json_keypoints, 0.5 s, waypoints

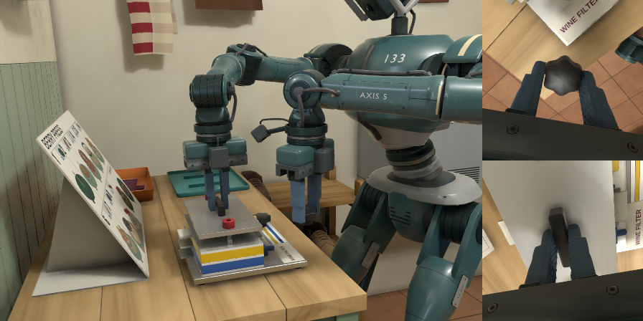R 565 18 109, -1 1 -100, -94 33 1, 14. L 477 165 112, 0 -1 -100, -96 -27 0, 36. Base. Camera 977 726 381, -54 -81 -23, -83 56 -4
{"right": {"points": [565.5, 16.2, 228.7, 580.7, 12.3, 108.5, 548.9, 23.4, 108.9]}, "left": {"points": [476.5, 166.2, 231.9, 449.5, 157.8, 111.9, 503.7, 173.0, 111.8]}, "base": [0.0, 0.0, 0.000]}

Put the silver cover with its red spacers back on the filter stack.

{"right": {"points": [565.4, 16.0, 212.2, 574.3, 14.2, 92.1, 555.0, 21.0, 92.3]}, "left": {"points": [476.2, 166.2, 232.2, 454.0, 159.1, 112.2, 498.6, 171.6, 112.1]}, "base": [-0.1, -0.1, 0.000]}
